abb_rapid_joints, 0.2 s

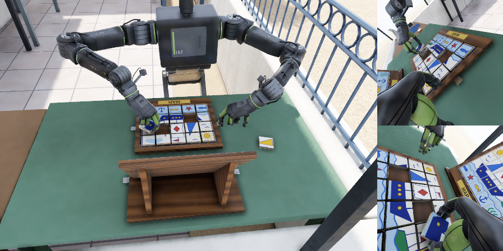R joints 106 63 -108 114 92 -48 1, 459 -248 49, 1 0 -100, 65 76 0, 51, tips 15 12 124, 24 78 125, 7 79 125, -10 43 56, -22 42 51. L joints 82 44 -81 85 119 -73 -64, 483 96 49, -1 -1 -100, 18 98 -1, 79, tips 15 0 124, 23 -94 125, 6 -94 125, -10 -40 66, -22 -39 59. Torso joints 338. Base. Camera 1236 -197 793, -71 10 -70, 11 99 3
T_ROB_R: MoveAbsJ [106.3,63.4,-108.5,114.4,92.4,-48.3,0.5], vmax, fine, tool0;
T_ROB_R: g_MoveTo 51.0;
T_ROB_R: Set_thumb [15.0,12.4,124.4];
T_ROB_R: Set_index [23.6,78.3,125.2];
T_ROB_R: Set_middle [6.6,78.6,125.1];
T_ROB_R: Set_ring [-10.0,42.7,55.9];
T_ROB_R: Set_little [-21.8,42.0,50.7];
T_ROB_L: MoveAbsJ [81.8,43.6,-80.6,84.9,119.2,-73.5,-64.3], vmax, fine, tool0;
T_ROB_L: g_MoveTo 78.7;
T_ROB_L: Set_thumb [14.6,-0.2,124.3];
T_ROB_L: Set_index [23.4,-94.0,125.4];
T_ROB_L: Set_middle [6.4,-93.9,125.1];
T_ROB_L: Set_ring [-9.8,-40.1,65.7];
T_ROB_L: Set_little [-21.7,-39.4,59.3];
Set_torso [337.5];
Set_base [0.0,0.0,0.0];

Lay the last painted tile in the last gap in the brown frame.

T_ROB_R: MoveAbsJ [104.0,56.5,-106.3,115.4,96.9,-48.2,-5.8], vmax, fine, tool0;
T_ROB_R: g_MoveTo 35.9;
T_ROB_R: Set_thumb [16.0,30.2,122.3];
T_ROB_R: Set_index [22.9,69.4,124.2];
T_ROB_R: Set_middle [6.3,70.6,123.2];
T_ROB_R: Set_ring [-10.6,42.2,56.4];
T_ROB_R: Set_little [-21.4,42.0,50.6];
T_ROB_L: MoveAbsJ [81.1,43.6,-78.8,75.1,120.5,-80.2,-73.8], vmax, fine, tool0;
T_ROB_L: Set_index [23.4,-94.1,125.3];
T_ROB_L: Set_middle [6.3,-94.1,125.1];
T_ROB_L: Set_little [-21.5,-39.5,59.4];
